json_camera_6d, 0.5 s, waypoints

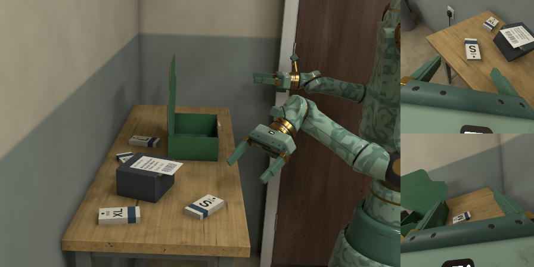R 211 -208 1653, -99 -9 6, 8 -27 96, 110. L 117 87 1094, -67 69 -28, -61 -29 74, 110. Base. Camera 542, 3 -94 -35
{"right": {"position": [0.211, -0.208, 1.653], "rotation": [0.072, -0.959, -0.273, 0.082, -0.267, 0.960], "gripper": 0.110}, "left": {"position": [0.117, 0.087, 1.094], "rotation": [-0.427, -0.663, -0.615, -0.607, -0.294, 0.738], "gripper": 0.110}, "base": [0.000, 0.000, 0.000]}

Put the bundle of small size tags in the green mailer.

{"right": {"position": [0.210, -0.208, 1.653], "rotation": [0.072, -0.959, -0.273, 0.082, -0.267, 0.960], "gripper": 0.110}, "left": {"position": [0.117, 0.087, 1.094], "rotation": [-0.427, -0.663, -0.615, -0.607, -0.294, 0.738], "gripper": 0.110}, "base": [0.058, -0.011, 0.079]}
